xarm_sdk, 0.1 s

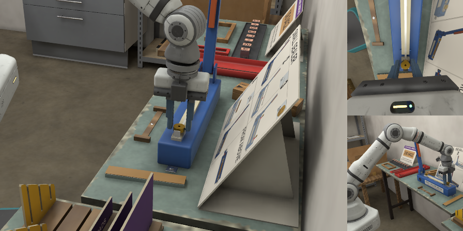R 619 -304 87, -1 1 -100, 97 -26 -1, 30. Base. Camera 506 -1198 592, 10 88 -47, 100 -9 4
arm.set_servo_cartesian([619.2, -303.6, 86.7, -179.6, -0.4, 75.0])
arm.set_gripper_position(231)
base.move(0.0, 0.0, 0.0)

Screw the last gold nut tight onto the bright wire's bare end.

arm.set_servo_cartesian([616.2, -303.7, 86.4, -180.0, -0.3, 107.5])
